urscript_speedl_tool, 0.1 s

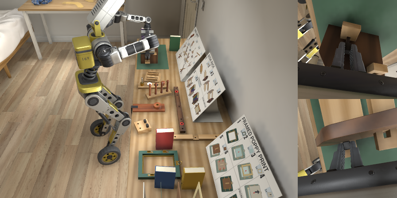R -11 992 1717, -1 89 46, 100 0 1, 13. L -14 989 1940, 0 88 -47, 100 1 0, 13. Base. Camera 1068, 0 65 76, 100 0 0

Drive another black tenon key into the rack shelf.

speedl(in_tool([-0.010, 0.001, 0.024, 0.00, 0.00, 0.00]), a=5) # right
rq_move(255) # right
speedl(in_tool([0.012, -0.002, 0.020, 0.00, 0.00, 0.00]), a=5) # left
rq_move(255) # left
set_base([0.000, 0.000, 0.00])
